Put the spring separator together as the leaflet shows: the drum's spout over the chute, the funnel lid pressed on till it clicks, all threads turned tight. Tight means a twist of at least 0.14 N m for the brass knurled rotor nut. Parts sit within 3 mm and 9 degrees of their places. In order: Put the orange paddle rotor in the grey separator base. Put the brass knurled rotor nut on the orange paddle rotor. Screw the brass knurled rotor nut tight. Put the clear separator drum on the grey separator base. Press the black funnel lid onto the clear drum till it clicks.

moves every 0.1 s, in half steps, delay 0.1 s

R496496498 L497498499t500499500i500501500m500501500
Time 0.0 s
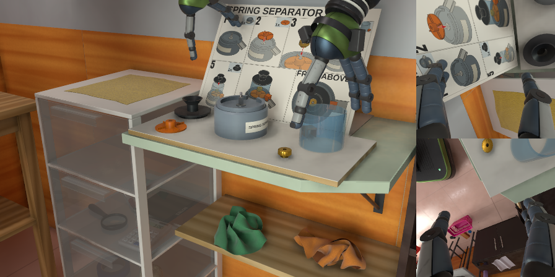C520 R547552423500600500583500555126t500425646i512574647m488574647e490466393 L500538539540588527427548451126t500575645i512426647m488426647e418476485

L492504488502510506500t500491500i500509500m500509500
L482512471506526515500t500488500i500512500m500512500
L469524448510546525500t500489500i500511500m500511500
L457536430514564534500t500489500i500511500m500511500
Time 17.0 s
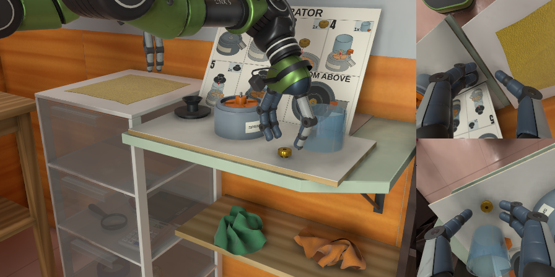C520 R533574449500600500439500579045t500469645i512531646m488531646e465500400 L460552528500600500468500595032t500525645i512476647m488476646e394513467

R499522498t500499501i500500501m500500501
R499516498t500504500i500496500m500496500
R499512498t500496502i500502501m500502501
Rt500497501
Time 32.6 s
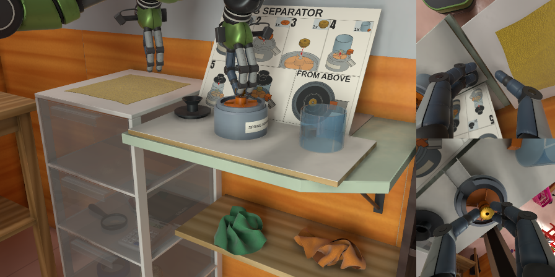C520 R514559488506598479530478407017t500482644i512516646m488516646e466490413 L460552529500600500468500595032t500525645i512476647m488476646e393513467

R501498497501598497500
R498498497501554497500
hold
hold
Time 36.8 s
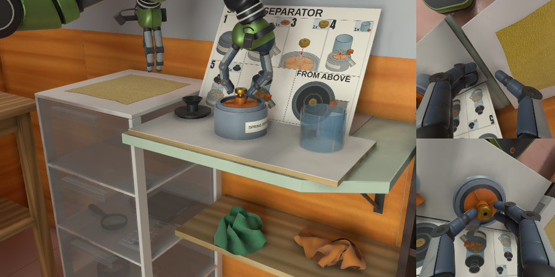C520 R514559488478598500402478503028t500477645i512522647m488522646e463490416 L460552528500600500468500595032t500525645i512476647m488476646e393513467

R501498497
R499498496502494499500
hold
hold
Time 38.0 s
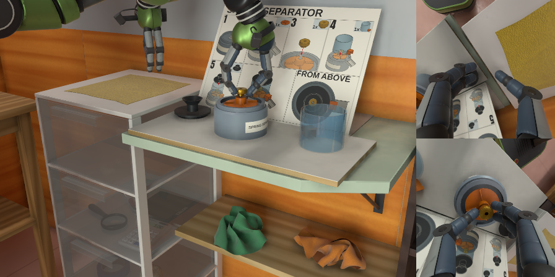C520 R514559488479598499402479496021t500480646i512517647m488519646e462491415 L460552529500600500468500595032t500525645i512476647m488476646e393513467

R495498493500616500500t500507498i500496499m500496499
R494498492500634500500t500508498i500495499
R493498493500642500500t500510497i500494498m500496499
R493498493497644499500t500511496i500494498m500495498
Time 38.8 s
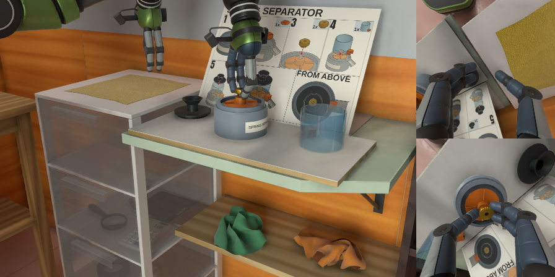C520 R514559487496598521478479595017t500482645i512515646m488516646e466482421 L460552528500600500468500595032t500525645i512476647m488476646e393513467

R492496498498644501500t500511496
R490496500500644500500
R491496501501644502500
R493496500501644502500
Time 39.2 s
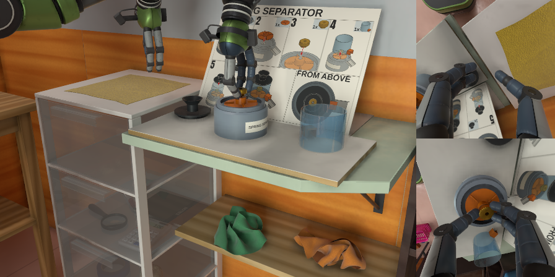C520 R513559487512598517554479581017t500482645i512516646m488517646e469478422 L460552528500600500468500595032t500525645i512476647m488476646e393513467

R494496502501644502500t500510497
R495496503501644502500
R495498503501644502500
R497498502501644502500t500509497
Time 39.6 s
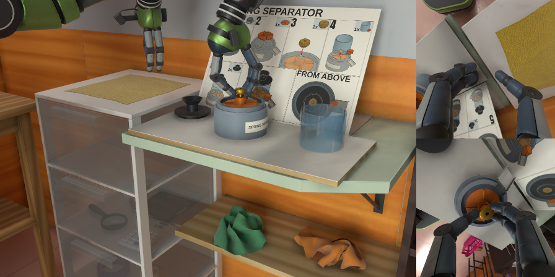C520 R513559488521598503596479516017t500482645i512516646m488517646e470481420 L460552528500600500468500595032t500525645i512476647m488476646e393513467

R498498501502644499500
R498498501502644499500t500508497i500493497m500494498
R500498500502644499500
R500498500502644499500t500507497
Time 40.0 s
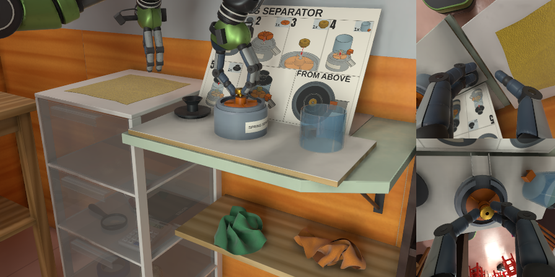C520 R513559488517598486578478441017t500482645i512516646m488517646e467487415 L460552529500600500468500595032t500525645i512476647m488476646e393513467

R502498499502644499500
R502498499502644499500
R502496499502636499500t500510497i500492497m500493498
R501496497502598499500t500511496i500491497
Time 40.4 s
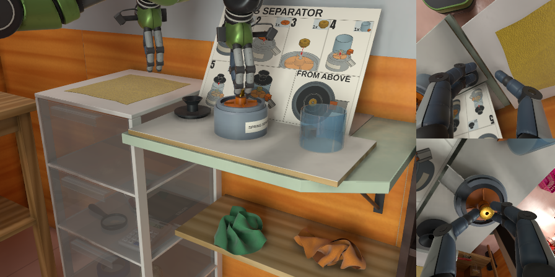C520 R514559488502598478510478403018t500482645i512516646m488517646e465492412 L460552529500600500468500595032t500525645i512476647m488476646e393513467

Rm500492497
hold
R496498498499506498500
hold
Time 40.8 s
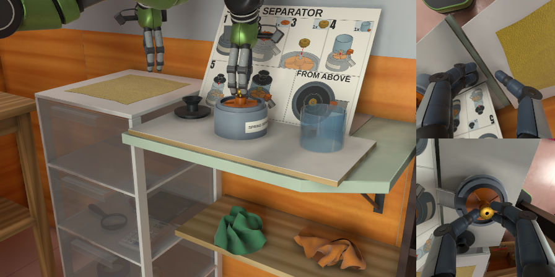C520 R514559489493598481469479407017t500482645i512516646m488516646e463493411 L461552528500600500468500595032t500525645i512476647m488476646e393514467

hold
hold
R499498498500500500500
hold
hold
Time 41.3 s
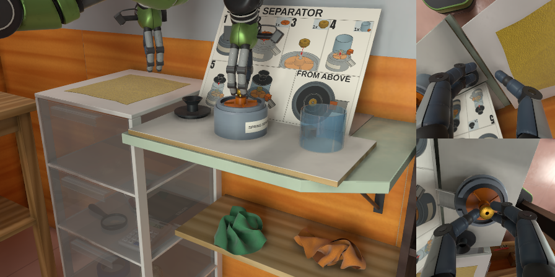C520 R514559489493598481468480408017t500483645i512516646m488517646e463493412 L460552528500600500468500595032t500525645i512476647m488476646e393513467

hold
R496496498499492498500t500506498i500494498m500495498
R495496496497484499500t500501500i500499500m500499500
R495496496497468499500t500499500i500501500m500501500
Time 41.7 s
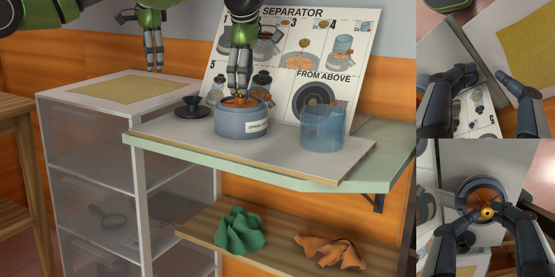C520 R514559489493598481469480407017t500483645i512517646m488517646e463493412 L460552528500600500468500595032t500525645i512476647m488476646e393513467

R495496496497450499500t500498500i500502500m500502500
R492498496497416499500t500497500i500502500m500503500
R492498496500386500500
R494498495500364500500
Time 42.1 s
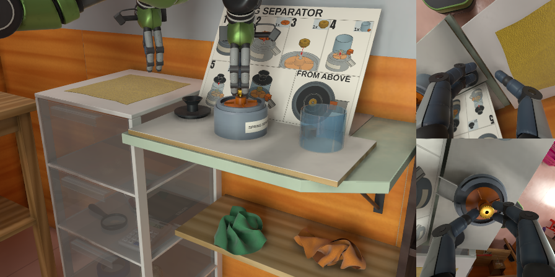C520 R513559488500598478500478402023t500479645i512520647m488520646e464492412 L460552529500600500468500595032t500525645i512476647m488476646e393513467

R495498496501356502500
R494498495501352502500i500502500
R495498496501352502500t500499500m500501500
R495498493499352503500
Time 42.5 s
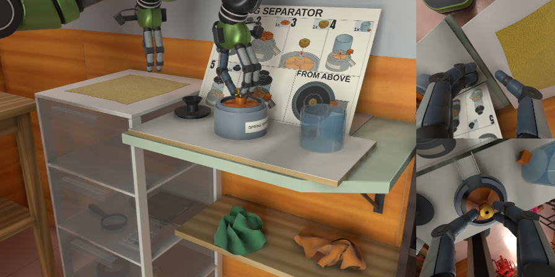C520 R513559488516598485571478433025t500479645i512521647m488521646e466489414 L460552528500600500468500595032t500525645i512476647m488476646e393513467

R495496493499352503500
R494496492499352503500t500499501
R496498491499352503500
R497496492499352503500t500499500m500501500
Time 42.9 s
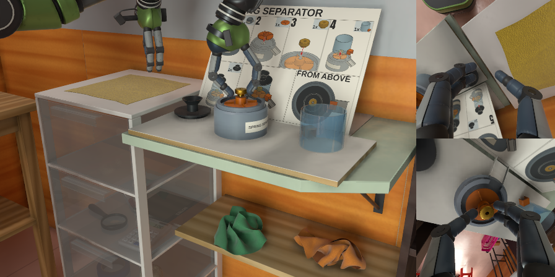C520 R513559488522598502597478508027t500477645i512522647m488521646e469484418 L460552529500600500468500595032t500525645i512476647m488476646e393513467

R499498491499352503500
R500496493498352501500
R502498492498352501500
R501496494498352501500
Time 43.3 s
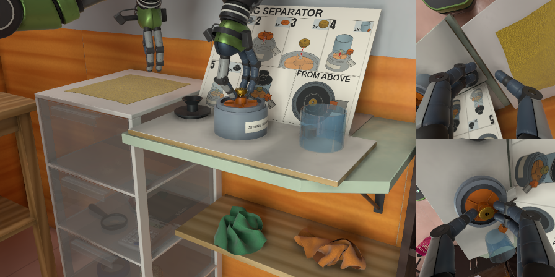C520 R513559487513598517560479577028t500477645i512522647m488522646e470479422 L460552529500600500468500595032t500525645i512476647m488476646e393513467

R501496494498352501500
R501496494500352500500
R501496494499352498500
R502498496499352498500
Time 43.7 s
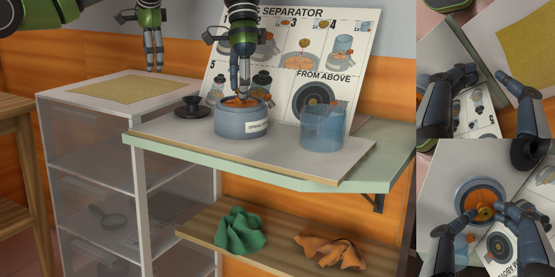C520 R514559488495598521482478596028t500477645i512522647m488522646e468480422 L460552529500600500468500595032t500525645i512476647m488476646e393513467

R503498498499352498500
R502498499499352498500
R502498499500352500500
R500498500502352499500
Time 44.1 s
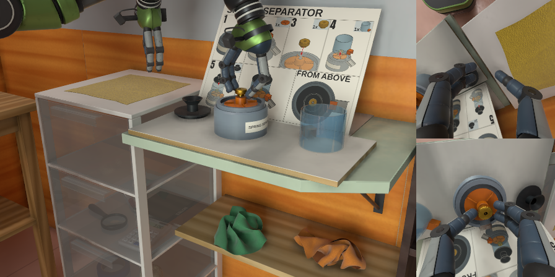C520 R514559488481598511417479551028t500477645i512522647m488522646e464486418 L460552528500600500468500595032t500525645i512476647m488476646e393513467

R501498502502360499500
R503498501501400497500
R502498499501444497500
hold
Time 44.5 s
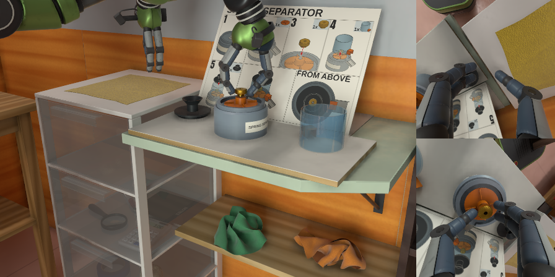C520 R514559488479598496404479484029t500476645i512522647m488522646e462491415 L460552528500600500468500595032t500525645i512476647m488476646e393513467

hold
hold
hold
R499498496500506500500t500504500i500494499m500496500
R498498494500514500500
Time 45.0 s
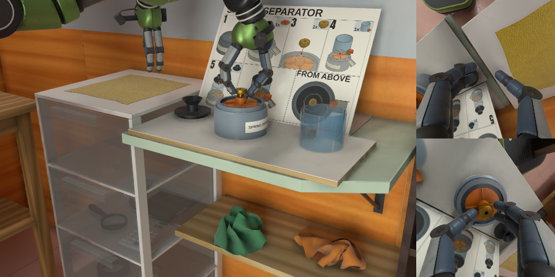C520 R514559488480598495404479479029t500476645i512522647m488522646e462491414 L460552529500600500468500595032t500525645i512476647m488476646e393513467

R498498494500522500500t500504500i500495500m500496500
R498498497500532500500t500500501i500501500m500501500
R498498497500546500500t500504499i500499500m500498500
R497498495500562500500t500509497i500495498m500495498
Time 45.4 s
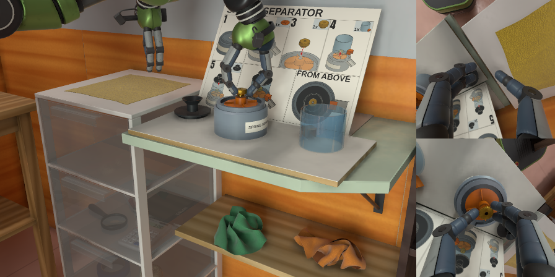C520 R514559488479598497403479489021t500479646i512517646m488519646e462491414 L460552529500600500468500595032t500525645i512476647m488476646e393513467

R495498493500590500500t500513495i500491497m500491497
R494498492500616500500
R494498492500634500500t500513495i500492497m500493498
R493498493499642498500
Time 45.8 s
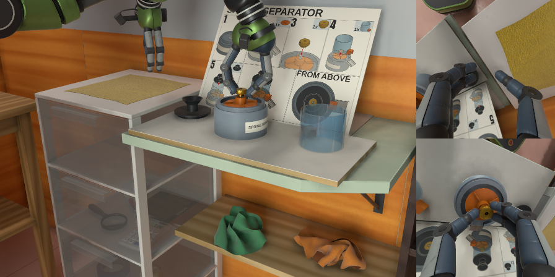C520 R514559488480598507408479532018t500481645i512516646m488516645e463489416 L461552529500600500468500595032t500525645i512476647m488476646e393513467

R493496493499644498500t500512496
R491496494497644499500
R491496494498644501500
R492496496498644501500
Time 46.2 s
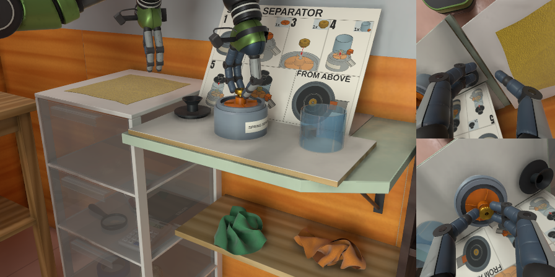C520 R514559487492598519459479589017t500482645i512515646m488517646e465484420 L460552528500600500468500595032t500525645i512476647m488476646e393513467

R491496497498644501500
R491496497498644501500
R492496498501644502500
R492496498501644502500
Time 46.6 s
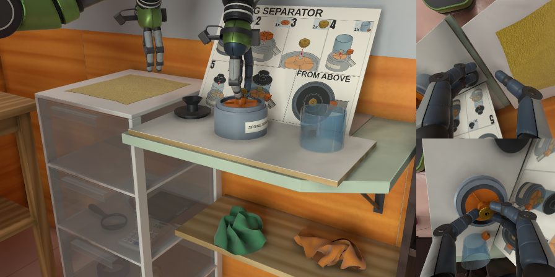C520 R513559487509598519537479591017t500482645i512515646m488517646e469479422 L460552528500600500468500595032t500525645i512476647m488476646e393513467

R493498500501644502500
R496496501501644502500m500491497
R496498501500644500500
R496498501500644500500
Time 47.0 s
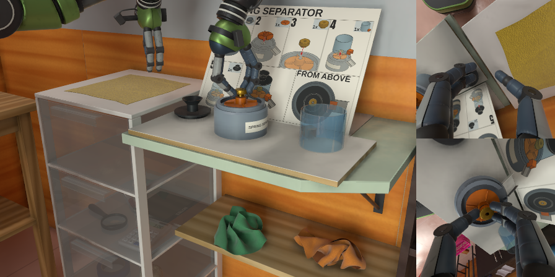C520 R513559488520598507591479535017t500482645i512515646m488517646e470480420 L460552528500600500468500595032t500525645i512476647m488476646e393513467

R497498499500644500500
R498498501501644502500
R500498500503644501500
R499498498502644499500
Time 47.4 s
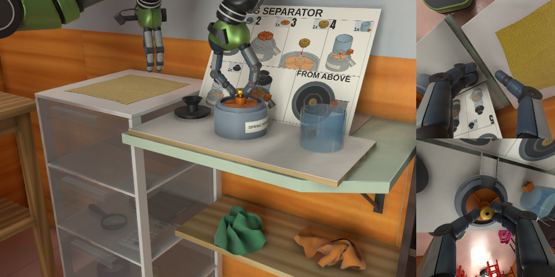C520 R513559488519598490588478458017t500483645i512516646m488517646e468485417 L460552529500600500468500595032t500525645i512476647m488476646e393513467

R501498497502644499500
R501498497502644499500
R502498496502644499500
R499498496501636497500
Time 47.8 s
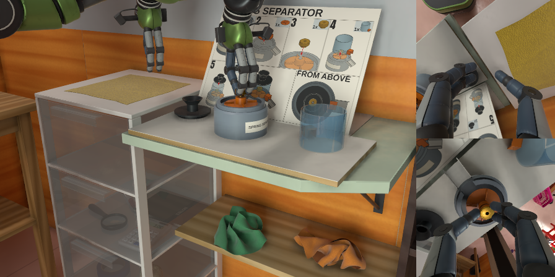C520 R514559489506598479530479407017t500483645i512516646m488517646e465491413 L460553529500600500468500595032t500525645i512476647m488476646e393514467

R499498496501598497500
R498498497501554497500t500510497
hold
R495498496499506498500
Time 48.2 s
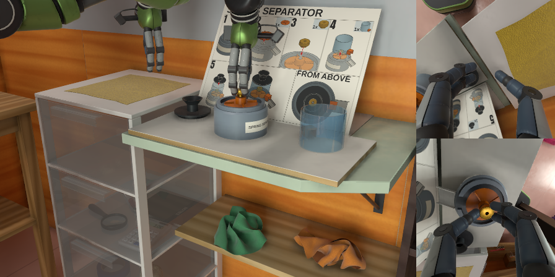C520 R514559488493598481471479407017t500482645i512516646m488517646e463493411 L461552528500600500468500595032t500525645i512476647m488476646e393514467

hold
hold
Rt500509497i500492498m500492497
R498498497500500500500
hold
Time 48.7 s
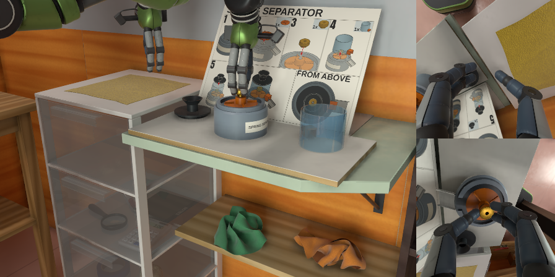C520 R514559488493598481468480408017t500482645i512516646m488517646e463493411 L461552528500600500468500595032t500525645i512476647m488476646e393513467

hold
R496498498
R496498498499496498500t500505498i500495498m500495498
R496498498497490499500t500501500i500499500m500499500
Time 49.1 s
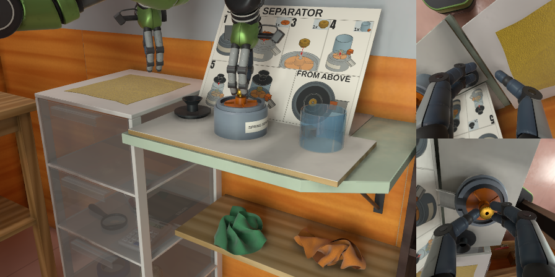C520 R514559488492598482468480408017t500482645i512516646m488517646e463493411 L460552528500600500468500595032t500525645i512476647m488476646e393513467

R493498497496480498500t500499500i500501500m500501500
R493498497497464499500t500498500i500502500m500502500
R492498496499440498500t500497500i500503500m500503500
R494498495499406498500
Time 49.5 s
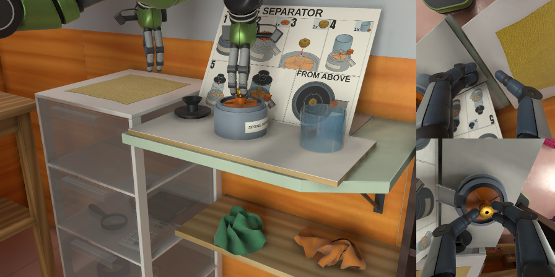C520 R514559489495598480479479404022t500480645i512519647m488518646e463493412 L460552528500600500468500595032t500525645i512476647m488476646e393513467

R494498495500378500500
R495498496500362500500i500502500
R495498496501356502500m500501500
R495498496501352502500t500499500m500501500
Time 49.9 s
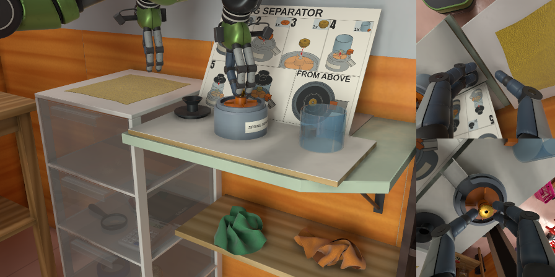C520 R513559488509598480543478412026t500478645i512521647m488521646e465491413 L460552529500600500468500595032t500525645i512476647m488476646e393513467

R495496496501352502500m500501500
R495498493501352502500m500501500
R495496493499352503500
R496498491499352503500
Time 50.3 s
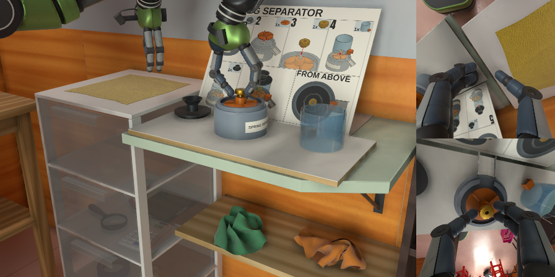C520 R513559488521598494594478473027t500477645i512522647m488522646e468486416 L460552529500600500468500595032t500525645i512476647m488476646e393513467

R497496492499352503500
R499498491499352503500
R499496491498352501500
R499496491498352501500
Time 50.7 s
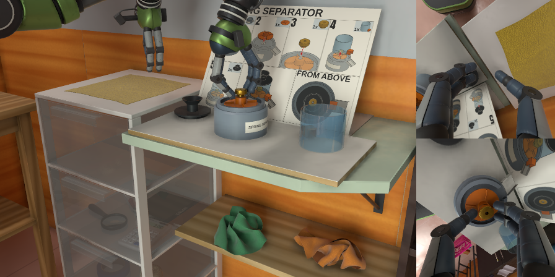C520 R513559488518598511583479552028t500477645i512522647m488522646e470480420 L460552528500600500468500595032t500525645i512476647m488476646e393513467

R500496493498352501500
R501496494498352501500
R501496494498352501500
R501498494500352500500
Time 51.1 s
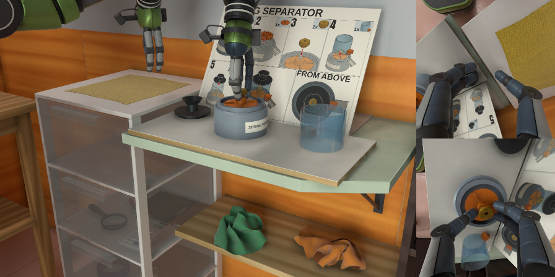C520 R514559487503598521517479596028t500477645i512522647m488522646e469479422 L460552528500600500468500595032t500525645i512476647m488476646e393513467

R502498496499352498500
R502498496499352498500
R503498498499352498500
R502498499499352498500
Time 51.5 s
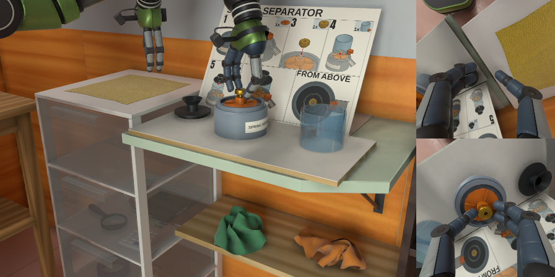C520 R514559487486598517440479577028t500477645i512522647m488522646e465484420 L460552528500600500468500595032t500525645i512476647m488476646e393513467

R502498499500352500500
R501498502502352499500
R501498502502370499500
R502498499501414497500
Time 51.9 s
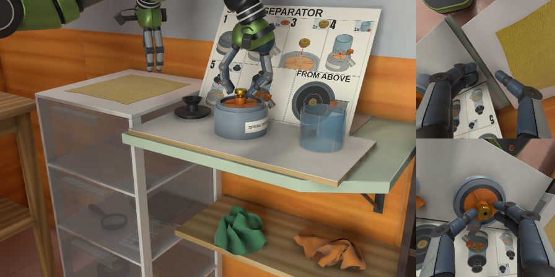C520 R514559488478598501403478507028t500477645i512522647m488522646e463489416 L460552528500600500468500595032t500525645i512476647m488476646e393513467

R501498497501456497500
hold
hold
hold
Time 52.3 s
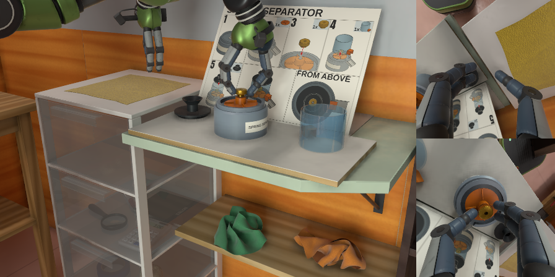C520 R514559488480598495404479479028t500477645i512522647m488522646e462492414 L460552528500600500468500595032t500525645i512476647m488476646e393513467

R498498497500506500500t500502500i500497500m500498500
R498498497500514500500t500505500i500495500m500495500
R499498496500524500500i500495500
R499498496500532500500t500501500i500499500m500499500
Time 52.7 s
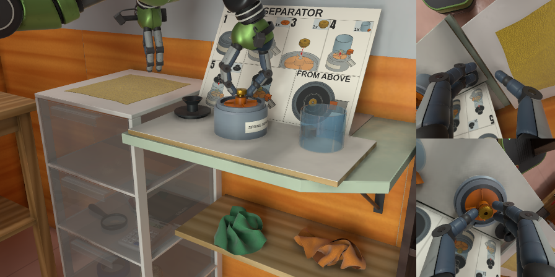C520 R514559488480598496404479483023t500479646i512519647m488519646e462492414 L460552528500600500468500595032t500525645i512476647m488476646e393513467

R499498496500546500500t500503499i500498499m500499500
R497498495500562500500t500507497i500496498m500497498
R495498493500590500500t500508497i500494498m500495498
R495498493500616500500t500509497i500494498m500494498
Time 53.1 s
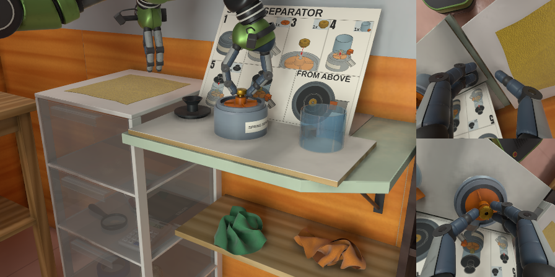C520 R514559488479598502403479510019t500481645i512516646m488517646e462490415 L460552529500600500468500595032t500525645i512476647m488476646e393513467

R494496492500634500500t500510496i500494498
R494496492499640498500t500511496i500493498m500494498
R493496493499642498500t500512496m500493498
R493496493497644499500i500492498
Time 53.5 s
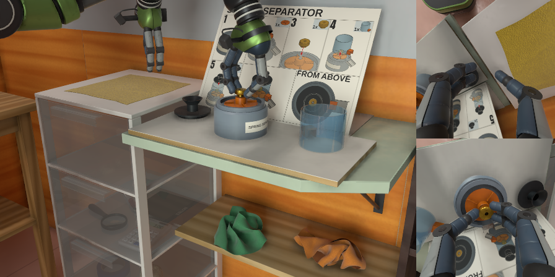C520 R514559487486598516435479573017t500482644i512515646m488517646e464487418 L461552528500600500468500595032t500525645i512476647m488476646e393513467

R491496494498644501500
R492496496498644501500
R492498496500644500500
R491498497500644500500
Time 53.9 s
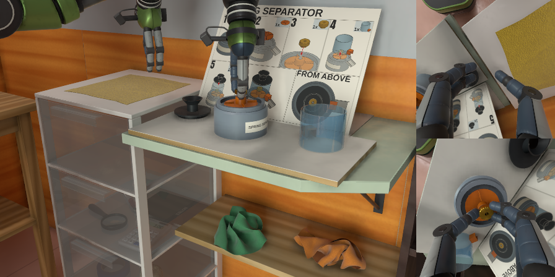C520 R514559487502598521508479597017t500482645i512515646m488516646e467481422 L460552528500600500468500595032t500525645i512476647m488476646e393513467

R492498498500644500500
R493496500498644501500
R494498499499644503500
R496498501501644502500
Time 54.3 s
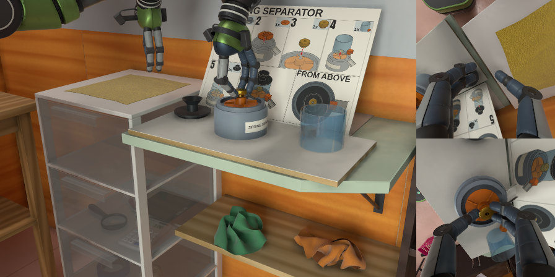C520 R513559488517598513576479561017t500482644i512515646m488517646e469479422 L460552528500600500468500595032t500525645i512476647m488476646e393513467

R496498501501644502500
R496498501500644500500
R498498501500644500500t500510497
R498498501500644500500
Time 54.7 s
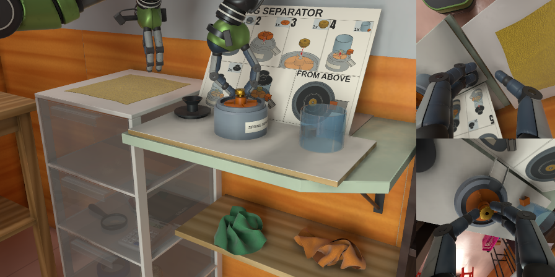C520 R513559488521598496597478487017t500482644i512516646m488517646e469483419 L460552528500600500468500595032t500525645i512476647m488476646e393513467

R500498500503644501500
R500498500503644501500t500509497i500492497
R502498499502644499500t500508497m500493498
R501498497502644499500i500493497m500494498
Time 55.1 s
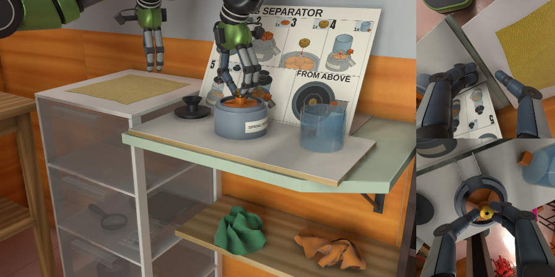C520 R514559488510598481548479415017t500482645i512516646m488517646e466489414 L460552529500600500468500595032t500525645i512476647m488476646e393513467

R501500497501644497500
R501498497501636497500
R501498497502598499500
R498498497502554499500
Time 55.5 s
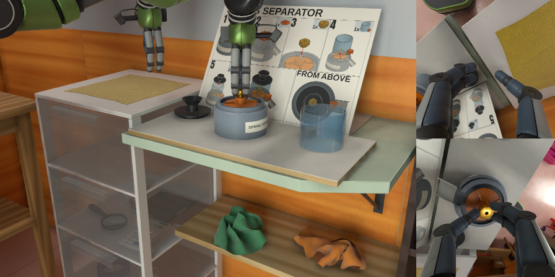C520 R514559488495598479483478404017t500482645i512516646m488517646e464492412 L460552529500600500468500595032t500525645i512476647m488476646e393513467

Rt500510497i500492497m500493498
hold
hold
hold
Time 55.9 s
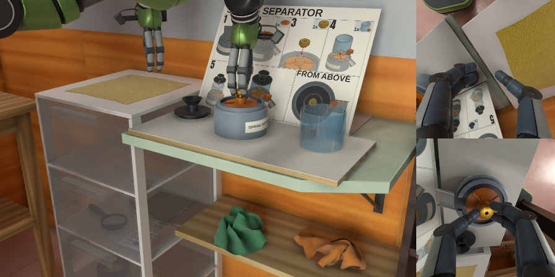C520 R514559488492598481468480407017t500482645i512516646m488517646e463493411 L461552528500600500468500595032t500525645i512476647m488476646e393513467

R498498497500500500500
hold
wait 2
R496498498499492498500t500505498i500495498m500496498
R495498496496484498500t500501500i500499500m500499500
